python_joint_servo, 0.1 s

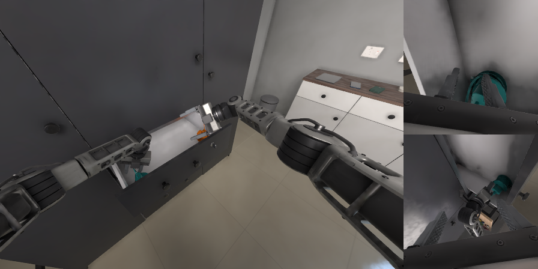R joints 73 -4 -79 22 137 -68 -151, 574 108 256, -10 88 -46, -47 -45 -76, 94. L joints 43 37 -57 71 -141 97 46, 459 356 69, -13 39 -91, 30 -86 -41, 42. Torso joints 445. Base. Head 6 42. Camera 123 8 624, 74 7 -67, 10 -100 0
right.servo_j([1.271, -0.073, -1.370, 0.378, 2.387, -1.181, -2.628])
right.gripper.move(0.094)
left.servo_j([0.756, 0.642, -1.003, 1.236, -2.459, 1.687, 0.808])
left.gripper.move(0.042)
torso.move(0.445)
base.move(0.000, 0.000, 0.000)
head.move(0.098, 0.733)

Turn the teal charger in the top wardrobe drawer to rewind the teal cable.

right.servo_j([1.271, -0.072, -1.371, 0.379, 2.387, -1.180, -2.628])
left.servo_j([0.752, 0.648, -1.002, 1.245, -2.458, 1.687, 0.810])
head.move(0.097, 0.733)
